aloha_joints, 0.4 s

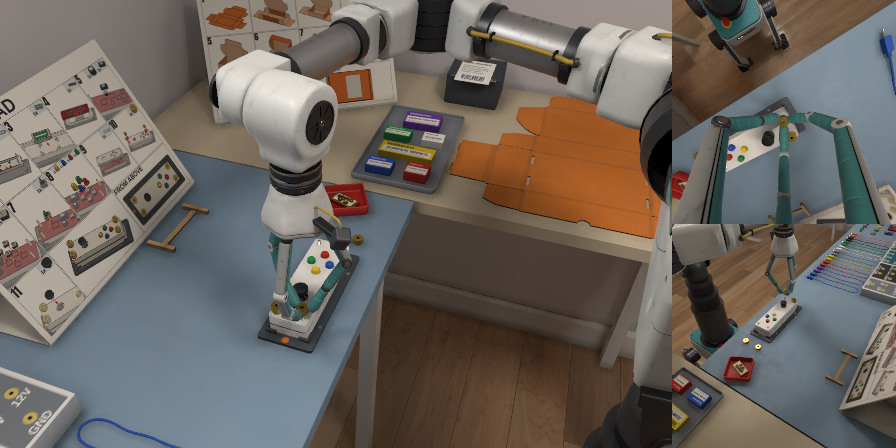R joints 99 21 -91 99 -88 90 -135, 472 47 866, 0 1 -100, 84 54 0, 12, tips 0 -14 198, 11 7 198, -10 6 198. Torso joints 256. Base. Camera 197 564 1470, 31 -72 -62, -92 -40 1
[1.736, 0.359, -1.580, 1.724, -1.534, 1.566, -2.352, 0.07, 0.000, -0.014, 0.198, 0.011, 0.007, 0.198, -0.010, 0.006, 0.198, 0.256, 0.000, 0.000, 0.000]

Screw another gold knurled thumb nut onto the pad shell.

[1.726, 0.368, -1.586, 1.724, -1.541, 1.569, -2.522, 0.00, 0.000, -0.007, 0.195, 0.002, 0.001, 0.195, -0.002, -0.001, 0.194, 0.256, 0.000, 0.000, 0.000]
